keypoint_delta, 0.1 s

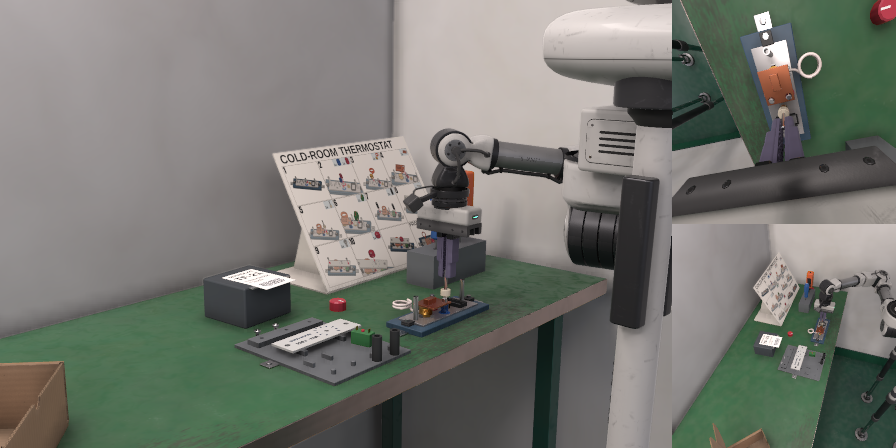R 200 399 1410, -1 100 -1, -72 0 69, 5. Base. Camera 1284, 0 21 98, 100 1 0

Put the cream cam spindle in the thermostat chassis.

R502503501497500503503500497 B500500500
